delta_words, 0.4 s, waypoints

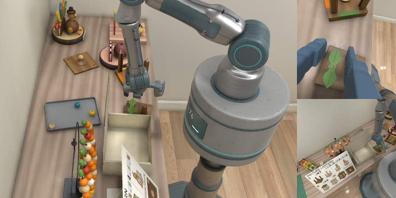R 73 1137 1186, 6 84 54, 100 -1 -9, 41. Base. Camera 1218, 7 70 71, 99 -10 0

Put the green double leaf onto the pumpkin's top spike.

R left 4 down 45 ccw 1 B500500500
